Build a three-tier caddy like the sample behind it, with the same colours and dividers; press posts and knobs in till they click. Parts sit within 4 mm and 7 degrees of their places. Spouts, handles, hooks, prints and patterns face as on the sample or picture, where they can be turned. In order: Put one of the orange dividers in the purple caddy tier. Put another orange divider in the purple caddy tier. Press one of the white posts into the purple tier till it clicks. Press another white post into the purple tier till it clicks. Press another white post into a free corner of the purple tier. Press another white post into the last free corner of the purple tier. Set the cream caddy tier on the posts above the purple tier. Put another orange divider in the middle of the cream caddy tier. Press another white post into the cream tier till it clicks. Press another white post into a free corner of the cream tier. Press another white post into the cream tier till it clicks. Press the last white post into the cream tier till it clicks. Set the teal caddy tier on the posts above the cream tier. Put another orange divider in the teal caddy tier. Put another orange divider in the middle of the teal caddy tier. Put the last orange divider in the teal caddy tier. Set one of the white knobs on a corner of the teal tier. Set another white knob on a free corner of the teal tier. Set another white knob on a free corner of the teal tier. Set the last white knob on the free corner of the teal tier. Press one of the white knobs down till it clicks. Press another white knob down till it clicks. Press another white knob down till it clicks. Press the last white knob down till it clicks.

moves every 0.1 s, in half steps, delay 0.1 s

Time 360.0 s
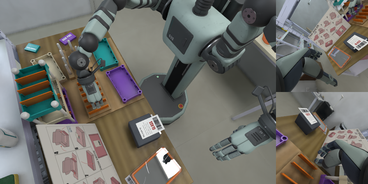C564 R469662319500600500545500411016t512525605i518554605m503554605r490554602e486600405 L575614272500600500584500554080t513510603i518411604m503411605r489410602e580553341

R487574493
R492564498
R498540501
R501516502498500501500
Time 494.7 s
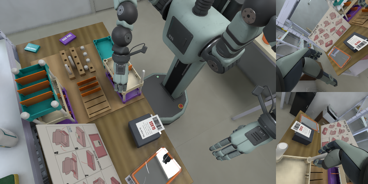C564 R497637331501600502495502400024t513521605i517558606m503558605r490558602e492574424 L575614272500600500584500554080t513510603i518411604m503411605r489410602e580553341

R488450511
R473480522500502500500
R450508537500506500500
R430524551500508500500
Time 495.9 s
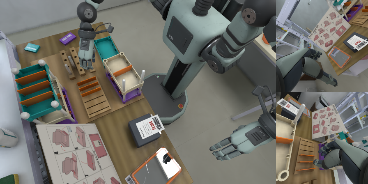C564 R456643359501600501481501402024t513521605i517558606m503558605r490558602e480583450 L575614272500600500584500554080t513510603i518411604m503411605r489410602e580554341

R412534563500510500500
R412534563499510503500
R413532562499510503500
R419532559500508500500e483534514
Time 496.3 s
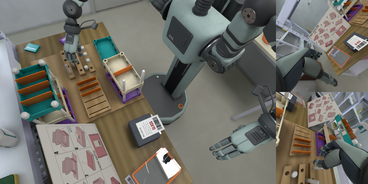C564 R435651374500600500473500404024t513521605i517558606m503558605r490558602e477588455 L575614272500600500584500554080t513510603i518411604m503411605r489410602e580554341

R433532549500506500500
R452532536500506500500
R476530518
R494528506
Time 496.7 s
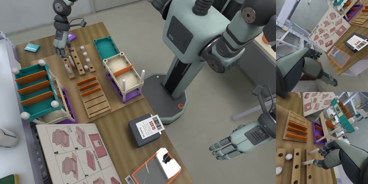C564 R424657381501600500469500405024t513521605i517558606m503558605r490558602e475594456 L575614272500600500584500554080t513510603i518411604m503411605r489410602e580553341

R503518501
hold
hold
hold
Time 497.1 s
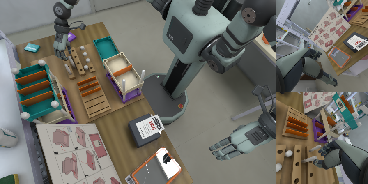C564 R423660381500600500469500405024t513521605i517558606m503558605r490558602e474595456 L575614272500600500584500554080t513510603i518411604m503411605r489410602e580553341

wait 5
R503498501
R503498498
hold
R503498501
hold
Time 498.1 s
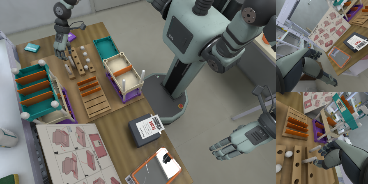C564 R424660381500600500469500405024t513521605i517558606m503558605r490558602e474595456 L575614272500600500584500554080t513510603i518411604m503411605r489410602e580553341

R501500502
R501510502
R502524503
R500544504
R501560502t500504500i501496500m500498500r500498500
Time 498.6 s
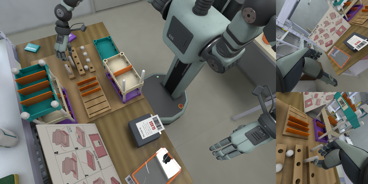C564 R423667381500600500469500405024t513521605i517558606m503558605r490558602e473597456 L575614272500600500584500554080t513510603i518411604m503411605r489410602e580553341

R501568502t500507500i501493500m500495500r500495500
R503566501i500493500m500495500
R504550503t499507500i500493500m500494500r500495500
R503532501t499506499i500493499m500494499r500495500
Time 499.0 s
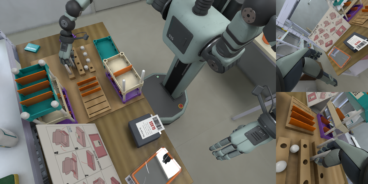C564 R423679381501600500469501405012t513528605i518551606m503553606r490553602e471603455 L575614272500600500584500554080t513510603i518411604m503411605r489410602e580553341

R503514501t500506499i500492499m500494499r500495500
Rt500501499i500498499m500495500r500495500
R501502502m500496500r500495500
R501500502t501505499i499496499m500501500r500494500
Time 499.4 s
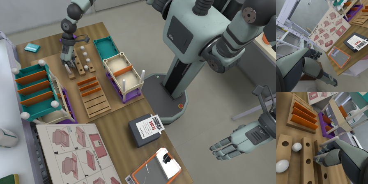C564 R423681381500600500469500405007t512528605i518548605m503547605r490546602e471604455 L575614272500600500584500554080t513510603i518411604m503411605r489410602e580553341

R501488502t501510497i499494498m500501499r500494500
R503472501t501514496i499491498m501499499
R504454500i500491497m501497499
R512444500
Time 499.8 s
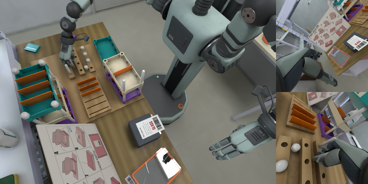C564 R424676381500600500469500405005t512530605i518547606m504549605r490541602e472602456 L575614272500600500584500554080t513510603i518411604m503411605r489410602e580553341

R524452502500496500500t502512496m500496498e509482516
R539464504500490500500
R562466504500484500500
R584458503499480498500
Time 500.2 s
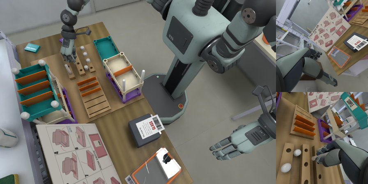C564 R431667382500600500476500403004t512530605i519546606m503548605r490541602e474597461 L575614272500600500584500554080t513510603i518411604m503411605r489410602e580554341

R599452504499480498500
R604448506501478497500
R604450506501476497500
R604450506501476497500
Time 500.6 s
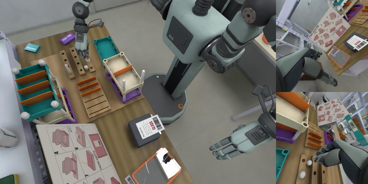C564 R453657383501600500491501400004t512530604i519545606m503549605r490541602e479591469 L575614272500600500584500554080t513510603i518411604m503411605r489410602e580554341

R603450504501478497500
R604450506501478497500t503512496e518484524
R604450506500476496500
R600450506500478496500
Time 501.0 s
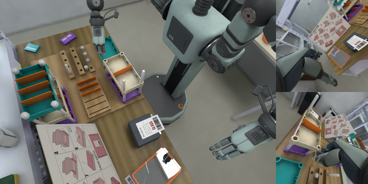C564 R477646384503600501510501401004t512531604i519545606m503549605r490541602e484587475 L575614272500600500584500554080t513510603i518411604m503411605r489410602e580554341

R587456504501480497500
R571466504500484500500
R550482504499490498500
R531496503499494498500
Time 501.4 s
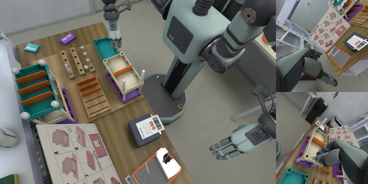C564 R490640385503600501519501402004t512531604i519545606m503549605r490541602e487584477 L575614272500600500584500554080t513510603i518411604m503411605r489410602e580554341

R515512503
R507520501500498500500
R503516501
hold
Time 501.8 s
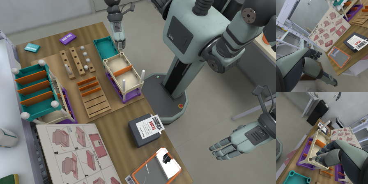C564 R491643385503600501521501402004t512531604i519545606m503549605r490541602e486584477 L575614272500600500584500554080t513510603i518411604m503411605r489410602e580554341

Rt504511496i498493497m500495497
hold
hold
hold
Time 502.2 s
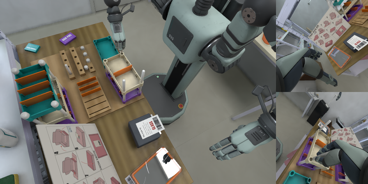C564 R491643385503600501521501402004t514531604i518547606m503547604r490541602e486584477 L575614272500600500584500554080t513510603i518411604m503411605r489410602e580554341

Rt501511497m501497499
hold
hold
R503502501
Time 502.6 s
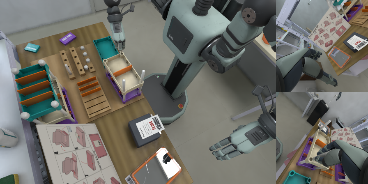C564 R491643385503600501521501402004t514530605i518547606m503548604r490541602e486584477 L575614272500600500584500554080t513510603i518411604m503411605r489410602e580554341

R504506503
R505508504502500499500t499511496
R505510504
R504510503
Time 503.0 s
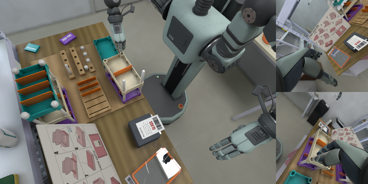C564 R492645385504600502521501402004t513530605i517547606m503548604r490541602e486585477 L575614272500600500584500554080t513510603i518411604m503411605r489410602e580554341

R502510499
R500508496
R500508496
R501508497
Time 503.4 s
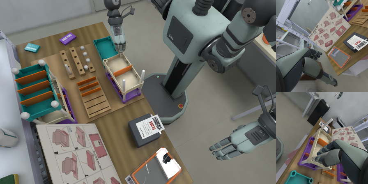C564 R492647384504600502521501402004t513530605i517546606m503548604r490541602e485585476 L575614272500600500584500554080t513510603i518411604m503411605r489410602e580554341

R501510502
R501510502499500498500
hold
R503502501
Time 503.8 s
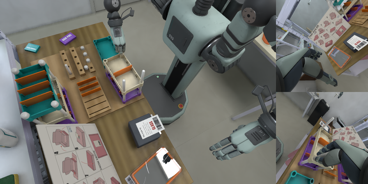C564 R492649384505600502521501402004t513530605i517546606m503548604r490541602e484586475 L575614272500600500584500554080t513510603i518411604m503411605r489410602e580554341

R503500501
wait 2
R501504502
R501512502t499509497i500494498m500497499
R503520501t500503499i500498499m500499499
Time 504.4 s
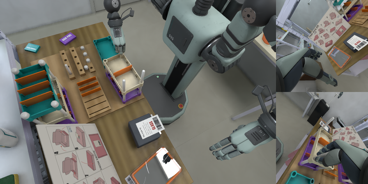C564 R492650384505600502521501402004t513530605i517546606m503548604r490541602e484586475 L575614272500600500584500554080t513510603i518411604m503411605r489410602e580554341

R502530503t500499500i500501500m500501500
R499536503r500501500
R498540505i500503501m500502501r500502500
R499540507t500501499m500502500
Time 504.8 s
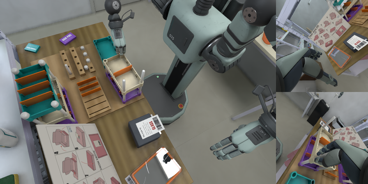C564 R492651384503600500521499402009t513526605i518547606m503549604r490542602e483587475 L576614272500600500584500554080t513510603i518411604m503411605r489410602e580554341

Rt500500499i500504500m500504500r500504500
Rt500496499i500508499m500507500r500507500
Rt499494499i500509499m500508500r500510500
Rt499494499m500506501r500512500
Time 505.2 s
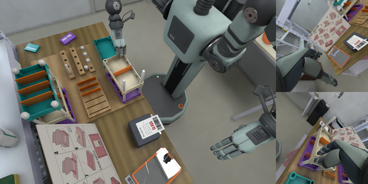C564 R492652384503600500521499402017t513524604i518552605m503554604r490547602e484587475 L576614272500600500584500554080t513510603i518411604m503411605r489410602e580554341

Rt499497500m500502501
Rt500500501r500506500
hold
hold
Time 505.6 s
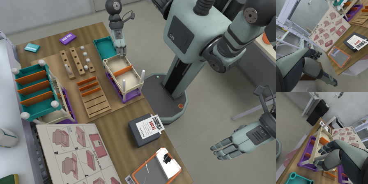C564 R492652384503600499521499402025t512520605i518557605m503557605r490557602e484587475 L576614272500600500584500554080t513510603i518411604m503411605r489410602e580554341

Rt500501500
R499534510
R498516505
R500496500m500501500
R501482497e501494493
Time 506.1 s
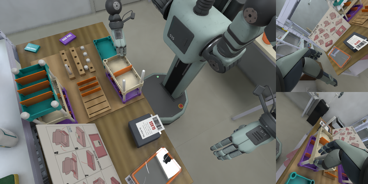C564 R492651384504600501521500402024t513521605i518557605m503557605r490558602e484586474 L576614272500600500584500554080t513510603i518411604m503411605r489410602e580554341

R501468497e504492500
R503444501e512484505
R504420503
R504412503
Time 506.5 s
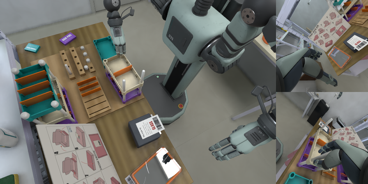C564 R492640383505600502521501402024t513521605i518557605m503558605r490558602e486583476 L575614272500600500584500554080t513510603i518411604m503411605r489410602e580554341

R498422501
R487448498
R474478494501500502500
R450506489
